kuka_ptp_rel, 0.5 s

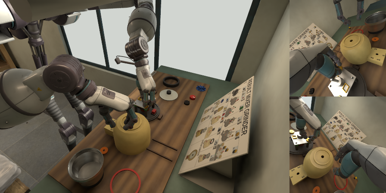R joints 66 46 -40 104 59 -75 10, 744 -216 196, 0 1 -100, 86 51 1, 27, tips 22 34 153, 33 82 155, 9 82 155. L joints 112 35 -112 104 58 -44 54, 723 8 127, 0 1 -100, -84 54 0, 4, tips 21 -45 153, 33 -71 154, 9 -68 153. Torso joints 518. Base. Camera 1026 -508 629, -40 67 -62, 87 50 -2

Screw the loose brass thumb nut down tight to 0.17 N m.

R: PTP_REL {A1 -0.23, A2 0.12, A3 0.01, A4 0.12, A5 0.01, A6 0.12, A7 0.02}
R: GRIP(27.8)
L: PTP_REL {A1 -3.62, A2 -3.64, A3 5.48, A4 2.86, A5 -10.82, A6 -25.13, A7 33.92}
L: GRIP(7.6)
L: SET_index({index_x -0.6, index_y 0.2, index_z 0.5})
L: SET_middle({middle_x -0.3, middle_y 7.1, middle_z -3.2})
SET_torso({t1 0.8})
